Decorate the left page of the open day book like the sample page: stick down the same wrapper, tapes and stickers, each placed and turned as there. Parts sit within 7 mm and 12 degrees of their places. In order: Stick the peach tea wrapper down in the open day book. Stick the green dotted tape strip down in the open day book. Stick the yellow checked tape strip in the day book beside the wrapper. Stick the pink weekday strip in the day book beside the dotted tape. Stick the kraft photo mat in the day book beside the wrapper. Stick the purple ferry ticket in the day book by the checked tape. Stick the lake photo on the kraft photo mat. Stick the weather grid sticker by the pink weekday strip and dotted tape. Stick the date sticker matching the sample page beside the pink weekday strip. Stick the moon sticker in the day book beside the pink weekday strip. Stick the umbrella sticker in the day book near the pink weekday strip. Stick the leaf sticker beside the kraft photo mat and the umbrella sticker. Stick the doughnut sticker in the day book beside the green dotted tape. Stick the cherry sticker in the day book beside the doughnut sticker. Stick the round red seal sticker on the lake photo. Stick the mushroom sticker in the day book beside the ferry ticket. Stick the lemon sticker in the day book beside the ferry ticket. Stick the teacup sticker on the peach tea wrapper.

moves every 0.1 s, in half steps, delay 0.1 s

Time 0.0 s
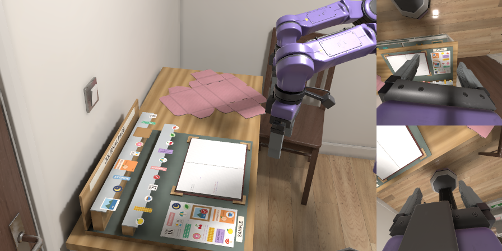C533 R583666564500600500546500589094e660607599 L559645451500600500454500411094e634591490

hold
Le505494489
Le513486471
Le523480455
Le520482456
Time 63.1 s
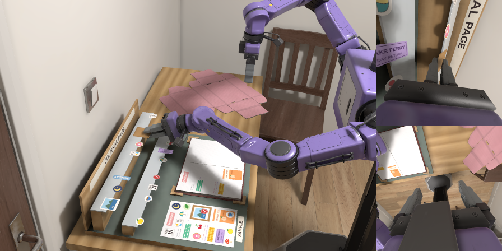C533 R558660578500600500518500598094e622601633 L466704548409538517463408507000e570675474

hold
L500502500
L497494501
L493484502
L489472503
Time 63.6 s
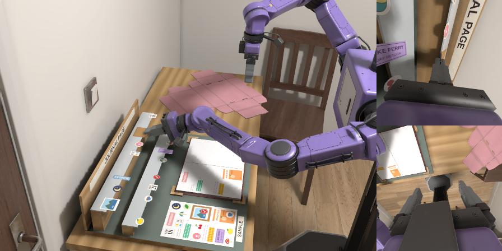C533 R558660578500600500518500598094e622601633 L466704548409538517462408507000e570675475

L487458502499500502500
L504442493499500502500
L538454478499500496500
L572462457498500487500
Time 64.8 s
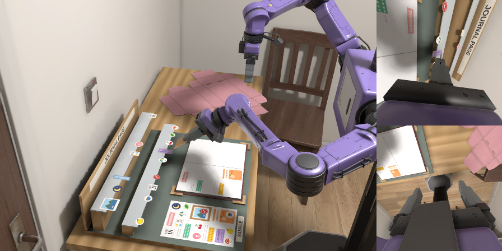C533 R558660578500600500518500598094e622601633 L504697526428568513433427513000e577663444

L606562441492498464500
L581564456494498471500
L550556474495500482500
L523536486
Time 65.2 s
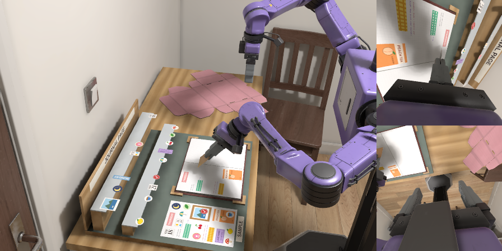C533 R558660578500600500518500598094e622601633 L521708517442581510421441515000e584662434

L508516496499500496500
L503504499
hold
hold
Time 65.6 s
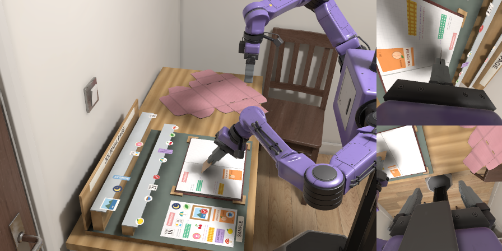C533 R558660578500600500518500598094e622601633 L523711516444582510419443515000e585663433

L503512499
L507522498499500497500
L516530497497500489500e501516503
L520530496495500475500e496512507
L518530495492500458500e480500525
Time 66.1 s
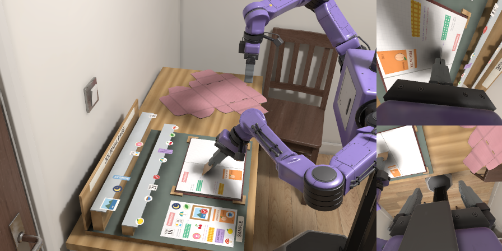C533 R558660578500600500518500598094e622601633 L524714516446583509418445515000e585664433

L511526497489500442500e467492540
L506522500487500433500e454484559
L506516502487500433500e454486565
L504512501489500440500
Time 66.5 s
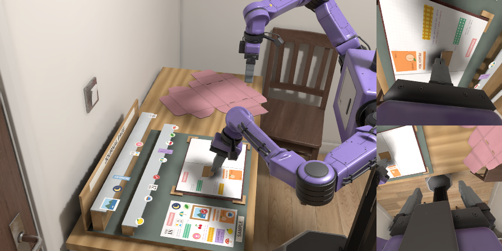C533 R558660578500600500518500598094e622601633 L526719515474597504405474518000e580664439

L504508501491498449500
L502508501494498460500
L500508500494500471500
L500510500497500484500
